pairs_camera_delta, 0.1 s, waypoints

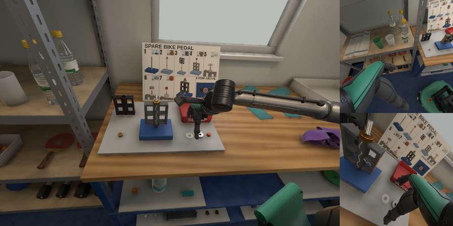R 91 45 543, -7 78 62, -9 -62 78, 96, tips 16 -12 123, 23 105 124, 6 102 125, -10 40 66, -22 39 60. L -468 7 65, 34 81 47, 35 36 -87, 96, tips 15 12 123, 21 -106 124, 4 -106 125, -13 -107 122, -28 -104 102. Base. Head -28 32. Camera 1287, 7 -77 -63

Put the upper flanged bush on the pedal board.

R: position x=+0 y=-2 z=-2 rotation rx=-0.1 ry=+0.0 rz=-0.2 grip=-1 thumb thumb_x=-1 thumb_y=+1 thumb_z=+1 index index_x=+1 index_y=+0 index_z=+1 middle middle_x=+0 middle_y=+2 middle_z=+0 ring ring_x=+0 ring_y=+0 ring_z=+0 little little_x=+0 little_y=+0 little_z=+0 | L: position x=+0 y=+1 z=-1 rotation rx=+0.1 ry=+0.0 rz=+0.0 | base forward=+0 left=+0 turn_left=+0.0 | head pan=+0.0 tilt=+0.5
